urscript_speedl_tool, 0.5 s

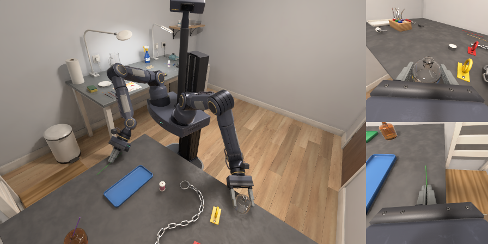R -345 758 656, -37 60 -70, -89 0 46, 2. L 313 736 417, 2 34 -94, -100 -1 -3, 69. Base. Camera 774, 4 59 81, 100 -6 0

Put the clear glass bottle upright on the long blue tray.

speedl(in_tool([0.080, -0.023, -0.072, -0.05, -0.14, 0.29]), a=5) # right
rq_move(255) # right
speedl(in_tool([0.089, 0.072, -0.066, -0.18, -0.01, 0.07]), a=5) # left
rq_move(117) # left
set_base([0.000, 0.000, 0.000])
